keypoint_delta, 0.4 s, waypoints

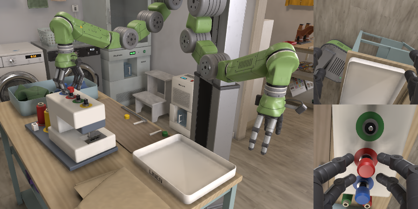R -352 376 1048, 0 100 0, -63 0 -78, 33, tips 18 -25 147, 18 25 146, -18 24 147, -18 -24 146. L 349 424 737, 0 100 0, -61 0 -79, 126, tips 18 74 147, 18 -74 147, -18 -74 147, -18 74 147. Base. Camera 1422, 1 39 92, 100 -1 0

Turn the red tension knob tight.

R500498500452500505546500494t500500500i500499500m500500500r500499500 L500500500500500500500500500 B500500500
